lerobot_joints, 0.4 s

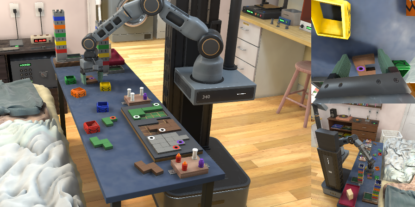R joints 110 51 79 0 50 55, -127 -514 22, 0 0 -100, 25 -97 0, 72. Torso joints 358. Base. Camera 1619 -698 707, -87 25 -42, 26 96 3
{"j1.pos": 110.0, "j2.pos": 51.1, "j3.pos": 79.0, "j4.pos": -0.1, "j5.pos": 49.8, "j6.pos": 55.4, "grip.pos": 76, "t1.pos": 358.5, "forward.pos": 0.0, "left.pos": 0.0, "turn_left.pos": 0.0}

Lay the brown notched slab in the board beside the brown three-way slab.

{"j1.pos": 110.0, "j2.pos": 51.2, "j3.pos": 79.0, "j4.pos": -0.1, "j5.pos": 49.8, "j6.pos": 55.4, "grip.pos": 48, "t1.pos": 358.5, "forward.pos": 0.0, "left.pos": 0.0, "turn_left.pos": 0.0}
